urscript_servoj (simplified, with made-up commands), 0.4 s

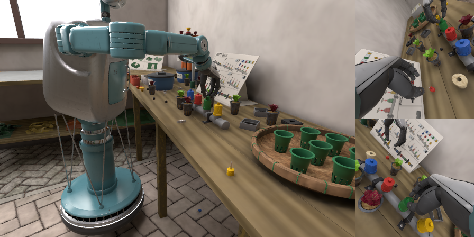R joints 104 36 -93 96 -98 51 -157, 585 -77 869, -9 7 -99, 75 66 -2, 16, tips 16 34 123, 24 64 125, 7 64 125. L joints 109 56 -100 103 85 -48 12, 584 221 871, 0 0 -100, -80 61 0, 32, tips 15 -24 124, 23 -70 125, 7 -70 125. Torso joints 184. Base. Camera 585 -961 1078, -13 93 -34, 99 15 1
right: servoj([1.8138, 0.6301, -1.6216, 1.6673, -1.7029, 0.8986, -2.7455])
right: rq_move(214)
right: set_thumb([0.016, 0.034, 0.123])
right: set_index([0.024, 0.064, 0.125])
right: set_middle([0.007, 0.064, 0.125])
left: servoj([1.9102, 0.9830, -1.7417, 1.7929, 1.4798, -0.8324, 0.2059])
left: rq_move(171)
left: set_thumb([0.015, -0.024, 0.124])
left: set_index([0.023, -0.070, 0.125])
left: set_middle([0.007, -0.070, 0.125])
set_torso([0.184])
set_base([0.000, 0.000, 0.0000])

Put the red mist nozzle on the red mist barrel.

right: servoj([1.8625, 0.6286, -1.6413, 1.7114, -1.7565, 0.9164, -2.6915])
right: rq_move(177)
right: set_thumb([0.015, 0.024, 0.124])
right: set_index([0.024, 0.069, 0.125])
right: set_middle([0.006, 0.068, 0.125])
left: servoj([1.8532, 0.9761, -1.7600, 1.7824, 1.4282, -0.7752, 0.2179])
left: rq_move(172)
left: set_thumb([0.015, -0.023, 0.124])
set_torso([0.186])
set_base([0.000, 0.000, 0.0003])
